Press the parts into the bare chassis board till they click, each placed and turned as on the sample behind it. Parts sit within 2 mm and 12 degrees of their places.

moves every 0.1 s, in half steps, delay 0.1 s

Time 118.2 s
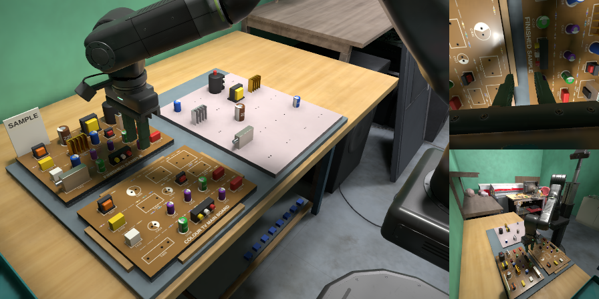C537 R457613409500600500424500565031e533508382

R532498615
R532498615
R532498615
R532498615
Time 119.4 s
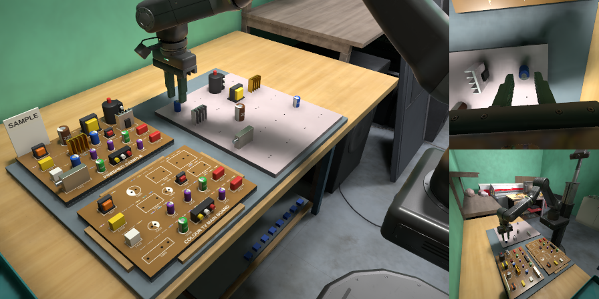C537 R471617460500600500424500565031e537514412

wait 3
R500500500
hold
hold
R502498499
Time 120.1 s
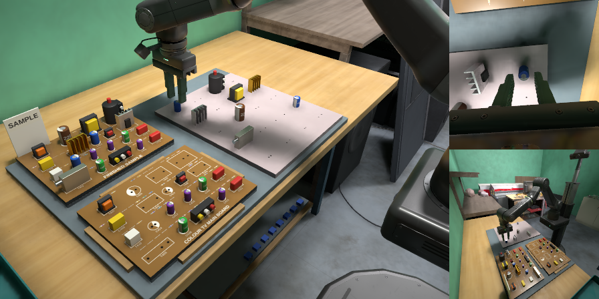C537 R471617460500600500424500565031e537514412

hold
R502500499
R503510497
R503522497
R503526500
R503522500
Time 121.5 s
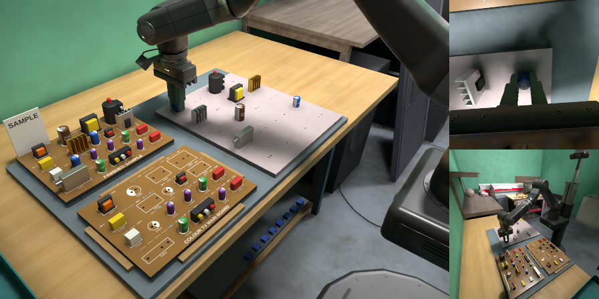C537 R471623460500600500424500565016e535517412

R502482499
R502464496
R503450479
R502444453
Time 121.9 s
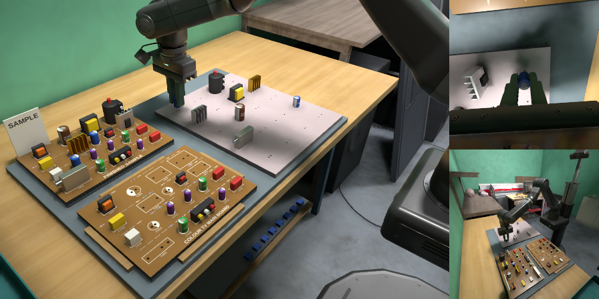C537 R471618459500600500424500565016e536515412

R501462418
R501486387
R501498374
R502498372
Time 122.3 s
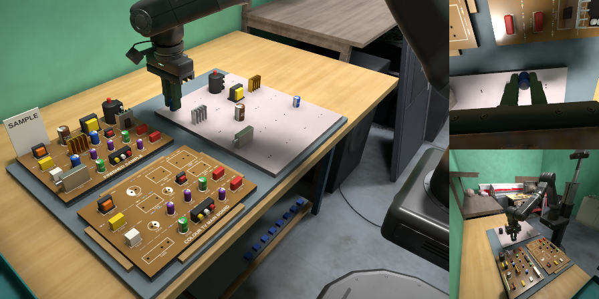C537 R471612439500600500424500565016e539506401

R502498372
R502498372
R502498372
R502498372
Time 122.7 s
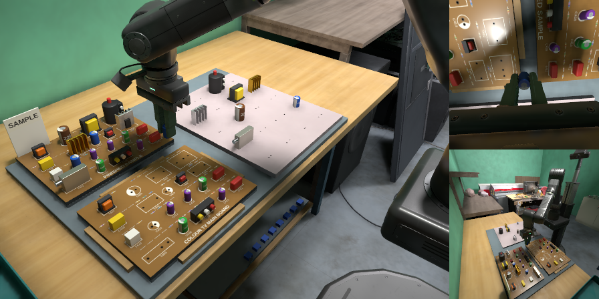C537 R470612410500600500424500565016e541500386

R502498372
R502498372
R502498372
R503500377
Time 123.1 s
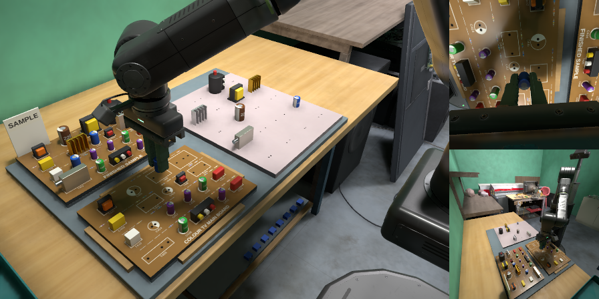C537 R470612381500600500424500565016e542497371

R503514392
R503530416
R501534452
R501528483
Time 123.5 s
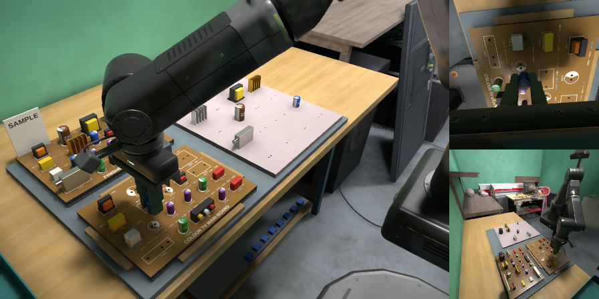C537 R470617360500600500424500565016e542498359

R502514499
hold
hold
R503498500
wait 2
R502502499
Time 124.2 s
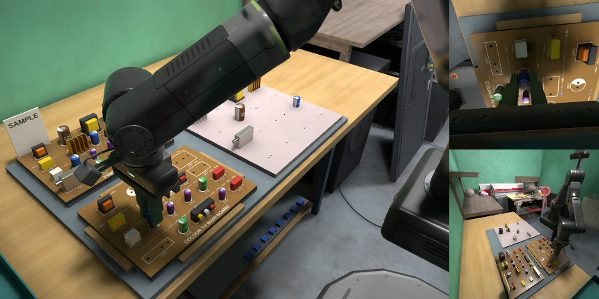C537 R470620359500600500424500565016e540501357

R502506499
R504506502
R507504505
R504508502
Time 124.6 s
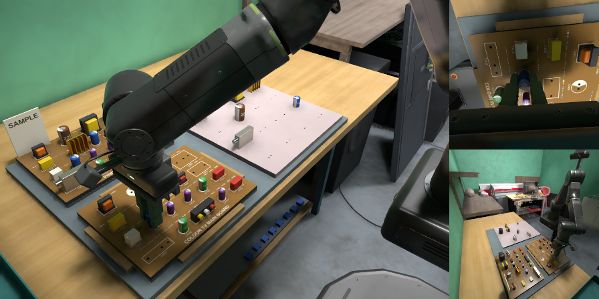C537 R470621359500600500424500565016e540501357

R502514499
R502524499500500500500
R502530499
R503528500
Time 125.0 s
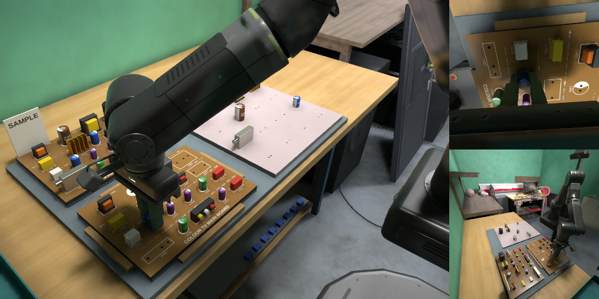C537 R470622359500600500424500565016e539502357

R503530500
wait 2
R503518500
R503506500
R503500500
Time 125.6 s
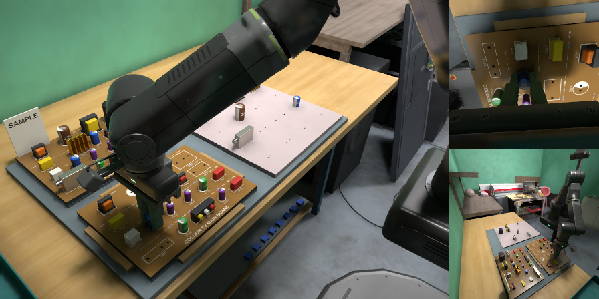C537 R470623359500600500424500565016e539502357

R503496500
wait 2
R503496500500500500510
R503498500
hold
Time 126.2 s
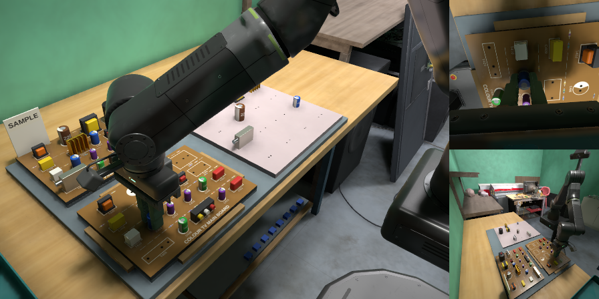C537 R470622359500600500424500565016e539502357

hold
hold
R501496502
R503484500
R505470503
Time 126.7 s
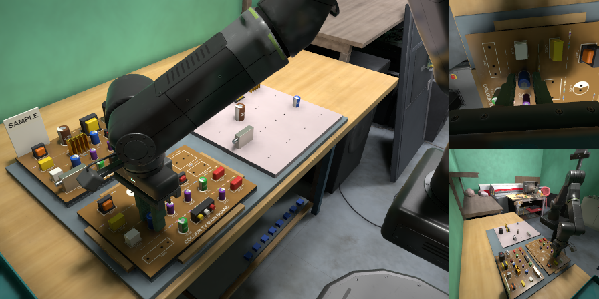C537 R470622359500600500424500565026e539502357

R518454521
R533448542500500500506
R553466568
R567488588
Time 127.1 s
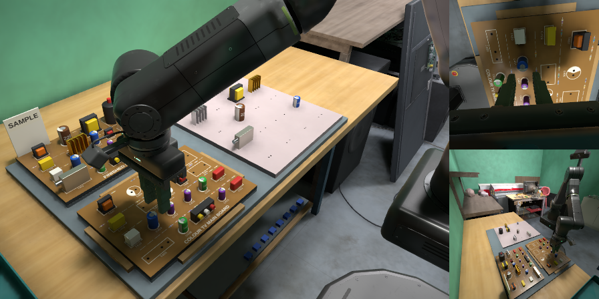C537 R474614364500600500424500565026e545495360

R571498597
R574498597
R574498597
R574498597
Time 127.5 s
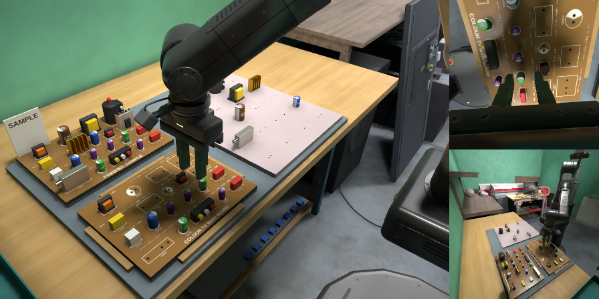C537 R489612384500600499424500565032e553488371

R574500597
R574500597
R574498597
R574498597
